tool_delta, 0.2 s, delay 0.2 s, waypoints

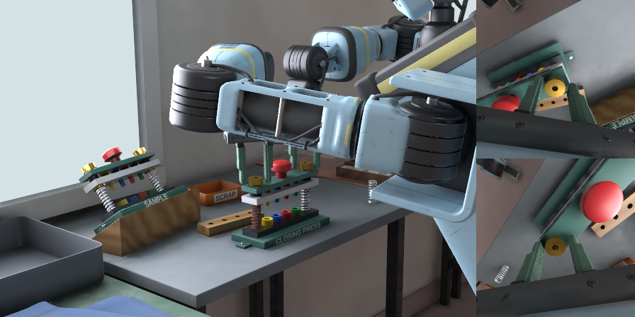R 132 385 1575, -1 100 -2, -99 -1 -16, 38. L 25 383 1460, 1 100 0, -98 1 -17, 38. Base. Camera 518, 0 23 97, 100 2 0

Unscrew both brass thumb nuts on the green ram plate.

R500499500500500499500 L499500500500500499500 B500500500
